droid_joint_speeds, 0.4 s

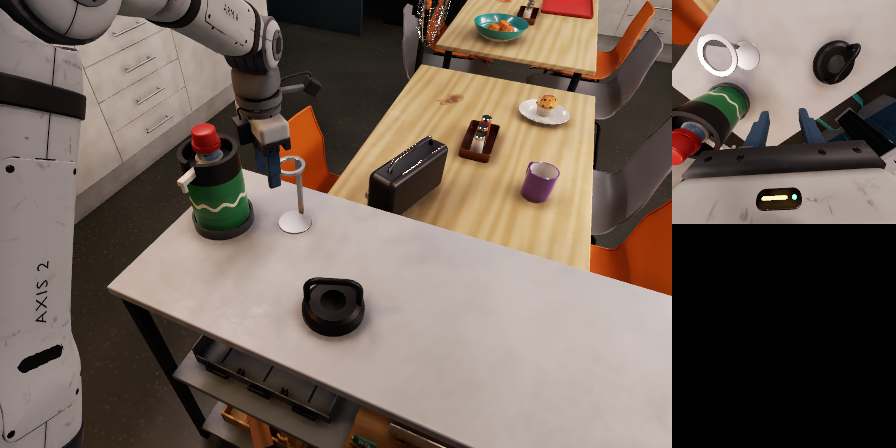R joints -1 31 94 0 56 48, 621 8 250, -1 0 -100, -73 -68 0, 42. Torso joints 606. Camera 64 -239 705, 70 16 -70, 22 -97 0

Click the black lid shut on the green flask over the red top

[0.37, -0.08, 0.44, 0.02, -0.35, 0.31, 0.62, 0.000]
